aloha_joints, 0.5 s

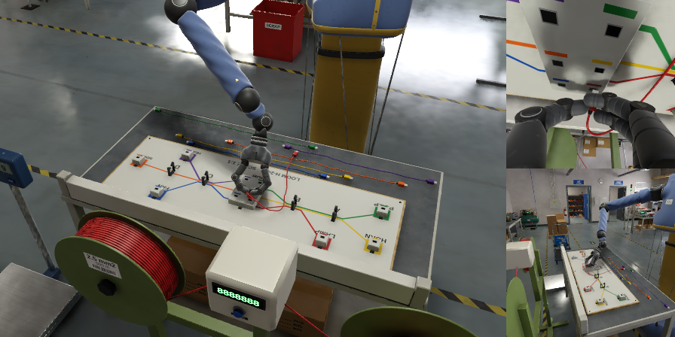R joints 67 55 -108 102 -20 -48 29, 814 -371 75, 64 -10 -76, 13 99 -2, 0, tips 0 -14 161, 15 -1 157, -15 16 162. Torso joints 925. Base. Camera 1975 -197 1184, -76 -10 -64, -13 99 0
[1.176, 0.959, -1.879, 1.785, -0.346, -0.840, 0.501, 0.00, 0.000, -0.014, 0.161, 0.015, -0.001, 0.157, -0.015, 0.016, 0.162, 0.925, 0.000, 0.000, 0.000]

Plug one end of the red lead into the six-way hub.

[1.172, 0.948, -1.874, 1.766, -0.365, -0.841, 0.511, 0.00, 0.000, -0.005, 0.156, 0.015, -0.001, 0.156, -0.015, -0.002, 0.151, 0.925, 0.000, 0.000, 0.000]
